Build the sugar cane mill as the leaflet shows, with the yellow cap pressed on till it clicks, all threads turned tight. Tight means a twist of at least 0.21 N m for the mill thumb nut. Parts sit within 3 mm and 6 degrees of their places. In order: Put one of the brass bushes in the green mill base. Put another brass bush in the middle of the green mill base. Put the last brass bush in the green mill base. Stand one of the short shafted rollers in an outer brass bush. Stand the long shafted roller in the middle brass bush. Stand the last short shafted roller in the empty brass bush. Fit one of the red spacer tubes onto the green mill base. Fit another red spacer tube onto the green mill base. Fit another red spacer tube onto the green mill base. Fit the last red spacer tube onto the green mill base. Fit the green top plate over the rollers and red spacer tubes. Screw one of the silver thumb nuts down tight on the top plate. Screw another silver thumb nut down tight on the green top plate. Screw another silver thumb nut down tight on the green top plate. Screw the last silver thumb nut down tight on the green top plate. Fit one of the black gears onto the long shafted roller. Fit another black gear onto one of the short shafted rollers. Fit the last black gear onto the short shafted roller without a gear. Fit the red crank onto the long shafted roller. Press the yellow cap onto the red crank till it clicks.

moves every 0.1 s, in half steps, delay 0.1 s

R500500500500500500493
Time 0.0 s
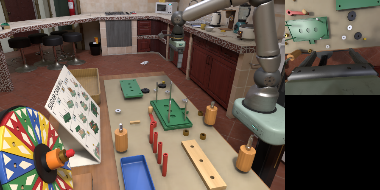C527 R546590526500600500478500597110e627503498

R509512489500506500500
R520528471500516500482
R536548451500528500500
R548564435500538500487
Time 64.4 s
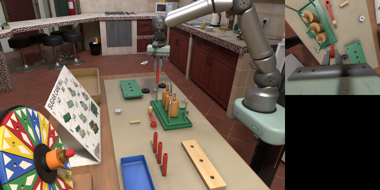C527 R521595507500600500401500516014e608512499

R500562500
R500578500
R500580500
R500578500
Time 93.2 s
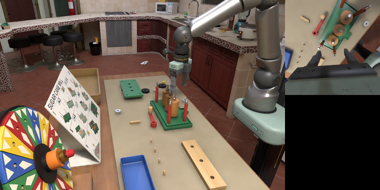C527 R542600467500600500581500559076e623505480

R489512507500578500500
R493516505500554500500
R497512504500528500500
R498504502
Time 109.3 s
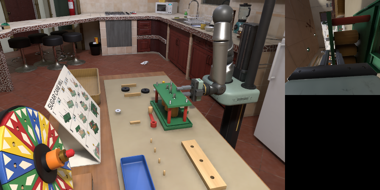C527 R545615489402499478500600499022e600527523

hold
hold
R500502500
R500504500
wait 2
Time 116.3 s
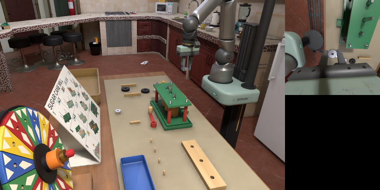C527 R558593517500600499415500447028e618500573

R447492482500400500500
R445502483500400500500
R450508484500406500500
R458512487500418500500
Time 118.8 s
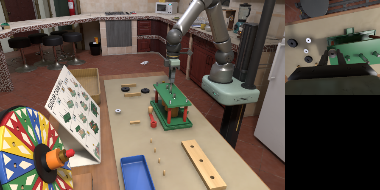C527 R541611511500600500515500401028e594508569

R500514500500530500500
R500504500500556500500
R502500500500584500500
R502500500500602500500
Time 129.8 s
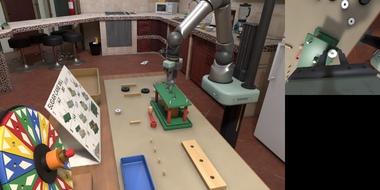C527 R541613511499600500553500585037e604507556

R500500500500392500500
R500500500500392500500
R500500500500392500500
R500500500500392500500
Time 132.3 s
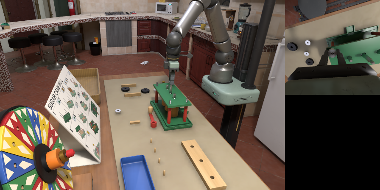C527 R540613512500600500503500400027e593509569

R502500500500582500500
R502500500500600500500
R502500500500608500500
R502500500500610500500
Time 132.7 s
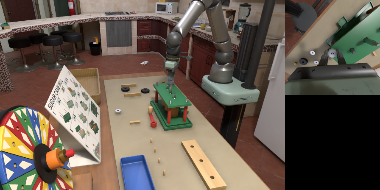C527 R540613512500600500442500418027e596508566

R502500498500610500500
R502500498500610500500
R500500498500610500500
R500500498500610500500
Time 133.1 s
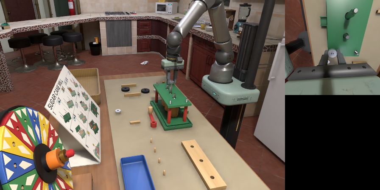C527 R541613512500600500401500488027e598507563

R500500498500610500500
R500500498500610500500
R500500498500610500500
R500500498500610500500
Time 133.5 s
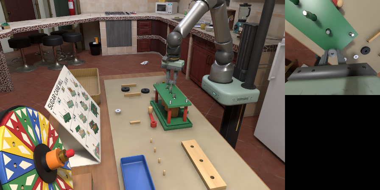C527 R541613512500600500424500566027e601507560

R500500498500610500500
R498500498500608500500
R498500500500608500500
R498500500500610500500
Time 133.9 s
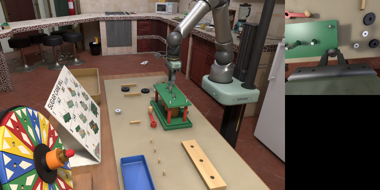C527 R541613512500600500497500600027e603507558

R498500500500610500500
R498500500500610500500
R498500500500608500500
R500500500500608500500
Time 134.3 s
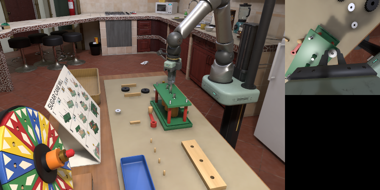C527 R541613511500600500572500569027e605507555

R500500500500610500500
R500500502500610500500
R500500502500610500500
R500500502500606500500
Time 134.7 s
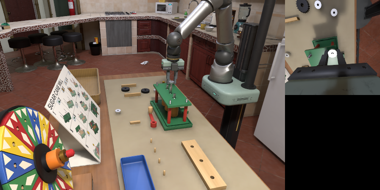C527 R541613511500600500600500493027e607508552

R500500502500594500500
R500500502500578500500
R500500502500546500500
hold
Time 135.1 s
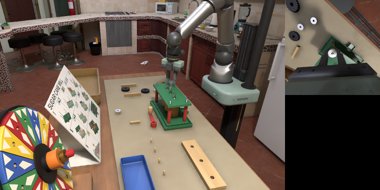C527 R540613511500600500575500434027e608508549

hold
R502500500500500500510
hold
hold
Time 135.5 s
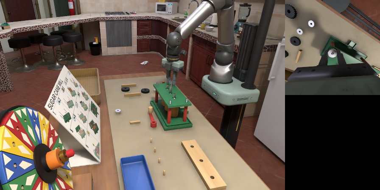C527 R541613511500600500573500432037e608508549

hold
R500500500500494500500
R500500500500472500500
R498500502500444500500
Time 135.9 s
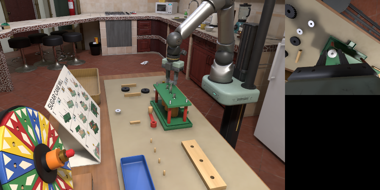C527 R541613511500600500576500435037e608508550

R498500500500418500500
R500500500500400500500
R500500500500392500500
R500500500500390500500
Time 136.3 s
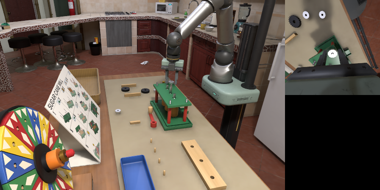C527 R541613512500600500600500495037e606508553

R500500500500390500500
R500500500500390500500
R500500500500390500500
R500500498500392500500
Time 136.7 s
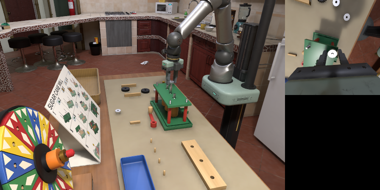C527 R541613512499600500570501571037e604507556

R500500500500392500500
R500500500500390500500
R500500500500390500500
R500500500500392500500
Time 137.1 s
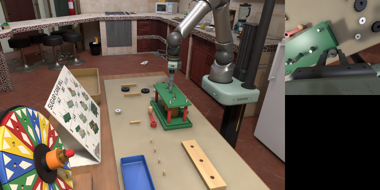C527 R541613511499600499494500600037e602507559

R500500500500392500500
R500500500500390500500
R500500500500390500500e495500505
R500500500500392500500
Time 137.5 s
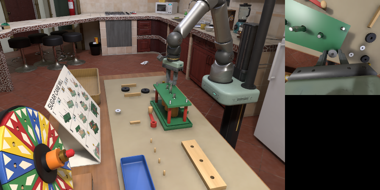C527 R540613512499600499422500563037e600507561

R502500498500390500500
R500500500500390500500
R500500500500390502500
R500500500500394502500
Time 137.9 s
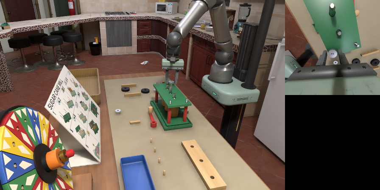C527 R541613511500600499401500485037e598507563

R500500502500406500500
R500500500500422500494
R500500500500454500500
R500500500500486500494
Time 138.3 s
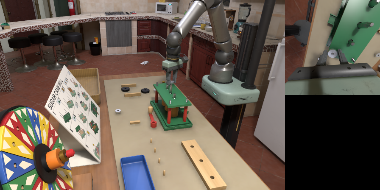C527 R541613512500600499431500428031e596508566

hold
R500500500500500500494
hold
R500500500500506500500
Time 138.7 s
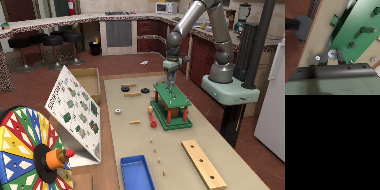C527 R541613511500600499433500426027e596508566

R500500500500528500500
R500500500500554500500
R500500500500580500500
R500500500500598500500
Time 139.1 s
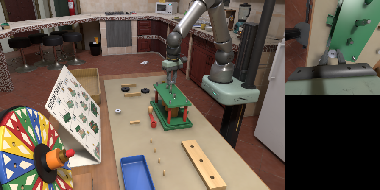C527 R541613511500600499410500457027e597507564

R500500500500604500500
R500500500500606500500
R500500500500606500500
R500500500500606500500
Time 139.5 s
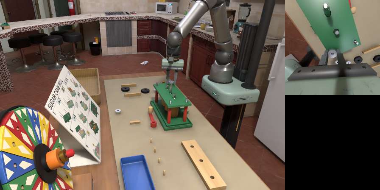C527 R541613511499600499406500535027e600507561

R500500500500606500500
R500500500500606500500
R500500500500606500500
R500500500500608500500
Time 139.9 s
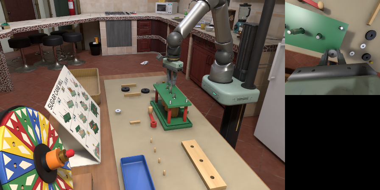C527 R540613511499600500460500592027e602507559

R500500500500606500500
R500500500500606500500
R500500500500606500500
R500500500500606500500
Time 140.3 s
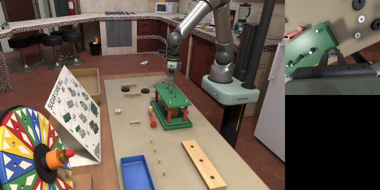C527 R540613512499600500539500592027e604507556

R500500500500608500500
R500500500500606500500
R500500500500606500500
R500500500500606500500
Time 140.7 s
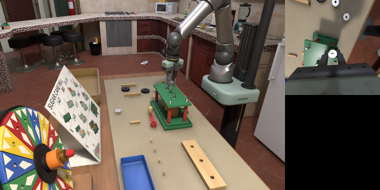C527 R541613512500600500593500537029e606507553

R500500500500598500500
R500500500500580500494
R500500500500548500500
R500500500500516500494
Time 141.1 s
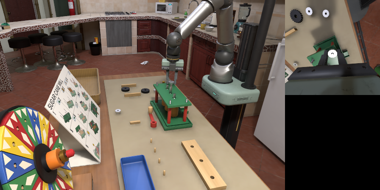C527 R541613511500600500598500481029e607508551

hold
R500500500500500500504
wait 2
R500500500500500500510
hold
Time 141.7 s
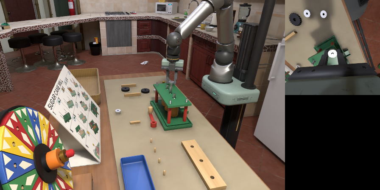C527 R541613511500600500598500479036e607508551

hold
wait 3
R500474500500488500500
R500446500500476500500
R500422502500460500500
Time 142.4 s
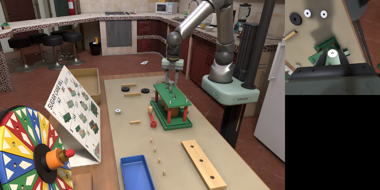C527 R540609511500600500599500486038e609506553

R500412504500444500500
R500434516500434500500
R500470530500426500504
R500512546500416500500
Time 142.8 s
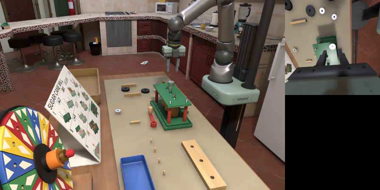C527 R541594514500600500596500529039e612504560

R501544558500406500503
R500566566500400500500
R499578571500398500500
R499582575500400500500
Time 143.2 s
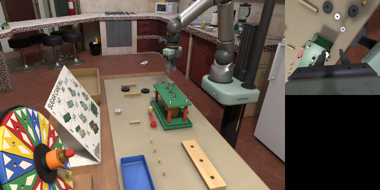C527 R541605527499600500553501585045e611503565

R501584572502400500505
R500586564502402500500
R499586557500408500500
R501574540500430500500
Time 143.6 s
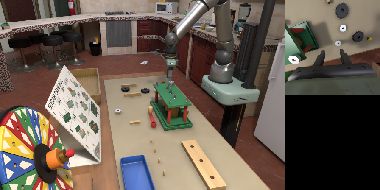C527 R541623542500600500481500598050e603505566

R501554522500454500500
R501528508500476500500
hold
hold
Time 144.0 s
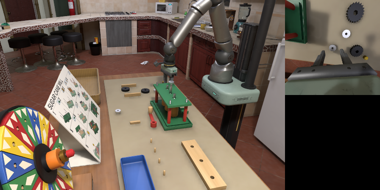C527 R541633547500600499453500588050e598507566

R500500498
hold
R500500500
R500502500500496500500
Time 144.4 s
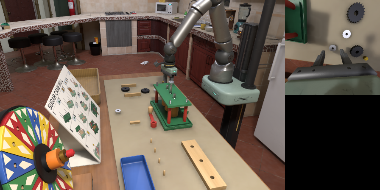C527 R541633546500600500453500588050e598507566

R500522500500480500500
R500542500500466500500
R498548500500466500500
R500544500500474500485
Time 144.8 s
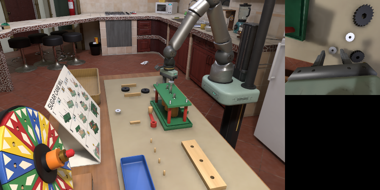C527 R541641546500600500436500577050e592510565

R500528500500486500500
R500512500500496500465
hold
hold
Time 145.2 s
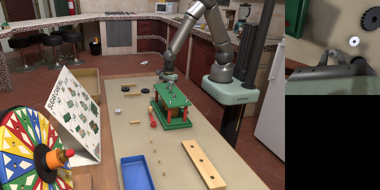C527 R540644547500600500431500573029e589511564

hold
R497480492500482500500
R494456485500462500500
R486438467500436500500
R476430453500414500500e523488507
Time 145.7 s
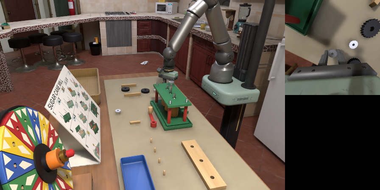C527 R539636543500600500414500550029e593509566

R471426443500404500500
R473428441500400500500
R473428441500400500500
R472428439500400500500
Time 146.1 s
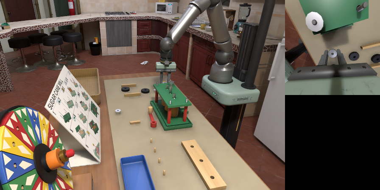C527 R533620530500600500403500477029e595508567

R473428441498400500500
R471430441498400500500
R473430441500400500500
R473434441500402500500
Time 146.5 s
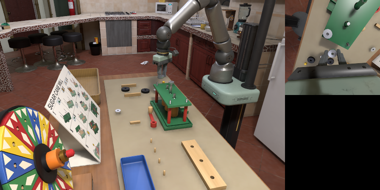C527 R527604517500600500446500416029e592509567

R476442449500412500500
R479456458500424500500
R489486473498444500500
R495510489498466500500
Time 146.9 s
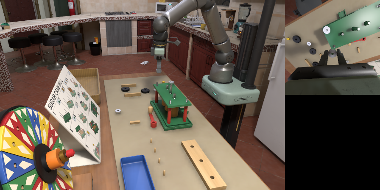C527 R522595508500600500500500400029e587512566

R498512496500484500500
R500506498
hold
hold
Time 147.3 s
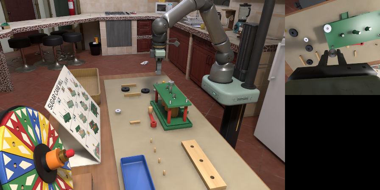C527 R522597507500600500507500400029e586513566

hold
R500514500
R498528500
R496534500
R498534498
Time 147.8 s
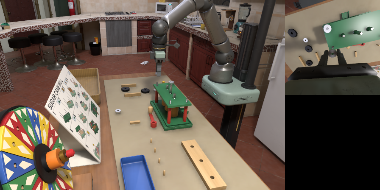C527 R522601507500600500507500400029e584514566

R500534498
R498530500
R498522500
R500516500
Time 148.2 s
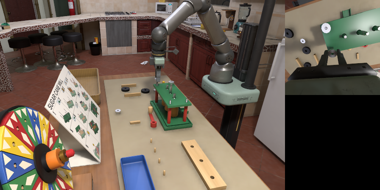C527 R521608507500600500507500400029e582516565

R500510500
hold
hold
hold
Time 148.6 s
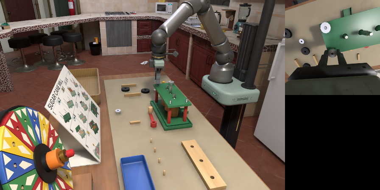C527 R521609507500600500507500400029e581516565

R500508500500500500504
R500518500500504500500
R500514500500528500500
R500504500500558500500
R500500500500584500500
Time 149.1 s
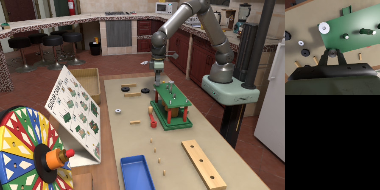C527 R521612507500600500492500400029e581516563

R500500500500602500500
R500500500500608500500
R500500500500610500500
R500500500500612500500
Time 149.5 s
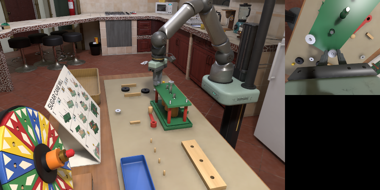C527 R521612507500600500425500434029e585515559

R500500500500612500500
R500500500500612500500
R500500500500610500500
R500502500500610500500
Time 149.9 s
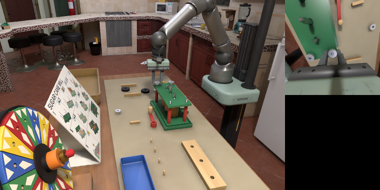C527 R521612507500600499401500513029e588515555

R500502500500612500500e519500473
R502502500500612500500
R502500500500610500500
R502500500500610500500
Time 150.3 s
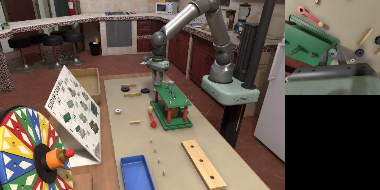C527 R521612507499600499444500583029e591515550

R502500500500612500500
R502500500500612500500
R502500500500610500500
R502500500500610498500
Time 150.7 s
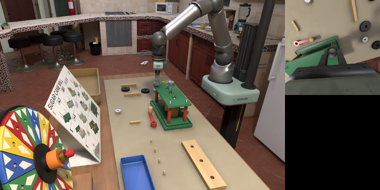C527 R521612507499600500526500597029e594515545

R502500500500610498500
R502500498500610500500
R502500498500612500500
R502500498500612500500
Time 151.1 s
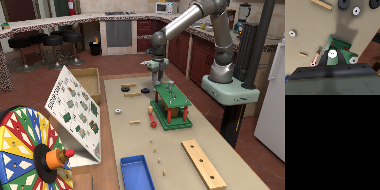C527 R521612507500600500589500545029e597516540

R502500498500608500500
R502500498500596500500
R502500498500580500500
R500500498500546500500
